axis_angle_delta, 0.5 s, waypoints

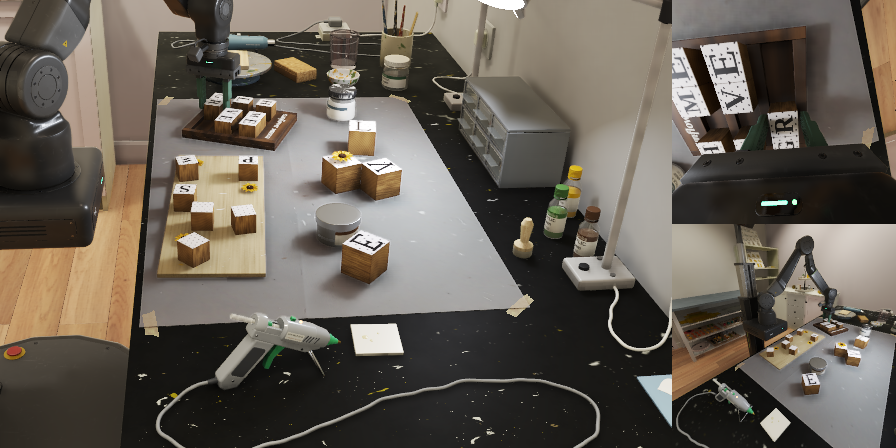R 396 366 41, 0 0 -100, -93 38 0, 46. Base. Camera 370 -1443 764, 15 86 -49, 99 -15 5

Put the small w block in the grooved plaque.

position: -0.5 -2.9 5.5; rotation: 0.00 0.00 -1.00 13.8
base: 0.0 0.0 0.0
